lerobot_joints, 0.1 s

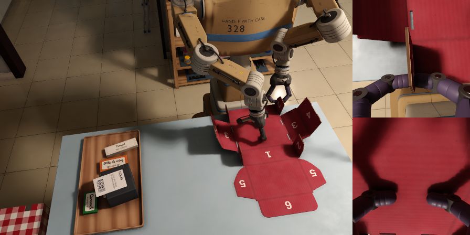R joints 81 -3 -100 58 -64 3 -29, 433 -11 1, 0 24 -97, -100 0 0, 36, tips 0 -26 129, 0 26 129. L joints 99 -6 -126 128 -70 -36 -47, 305 105 27, 40 -7 -91, -2 -100 6, 0, tips 0 10 129, 0 -5 130. Torso joints 491. Base. Camera 1178 -392 1054, -65 2 -76, 11 99 -7
{"right_j1.pos": 81.3, "right_j2.pos": -2.8, "right_j3.pos": -100.4, "right_j4.pos": 57.7, "right_j5.pos": -64.1, "right_j6.pos": 3.3, "right_j7.pos": -29.2, "right_grip.pos": 29, "right_thumb_x.pos": 0.0, "right_thumb_y.pos": -26.2, "right_thumb_z.pos": 129.1, "right_index_x.pos": 0.0, "right_index_y.pos": 26.4, "right_index_z.pos": 129.3, "left_j1.pos": 98.6, "left_j2.pos": -6.5, "left_j3.pos": -125.7, "left_j4.pos": 128.1, "left_j5.pos": -69.7, "left_j6.pos": -36.3, "left_j7.pos": -46.9, "left_grip.pos": 0, "left_thumb_x.pos": 0.0, "left_thumb_y.pos": 9.9, "left_thumb_z.pos": 129.4, "left_index_x.pos": 0.0, "left_index_y.pos": -5.2, "left_index_z.pos": 129.9, "t1.pos": 490.9, "forward.pos": 0.0, "left.pos": 0.0, "turn_left.pos": 0.0}

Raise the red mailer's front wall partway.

{"right_j1.pos": 80.0, "right_j2.pos": -3.7, "right_j3.pos": -101.6, "right_j4.pos": 55.1, "right_j5.pos": -62.8, "right_j6.pos": 3.9, "right_j7.pos": -30.8, "right_grip.pos": 29, "right_thumb_x.pos": 0.0, "right_thumb_y.pos": -26.5, "right_thumb_z.pos": 129.9, "right_index_x.pos": 0.0, "right_index_y.pos": 26.3, "right_index_z.pos": 130.6, "left_j1.pos": 98.9, "left_j2.pos": -5.9, "left_j3.pos": -125.3, "left_j4.pos": 127.9, "left_j5.pos": -69.2, "left_j6.pos": -35.5, "left_j7.pos": -48.1, "left_grip.pos": 0, "left_thumb_x.pos": 0.0, "left_thumb_y.pos": 3.3, "left_thumb_z.pos": 125.2, "left_index_x.pos": 0.0, "left_index_y.pos": 4.5, "left_index_z.pos": 123.6, "t1.pos": 490.6, "forward.pos": 0.0, "left.pos": 0.0, "turn_left.pos": 0.0}
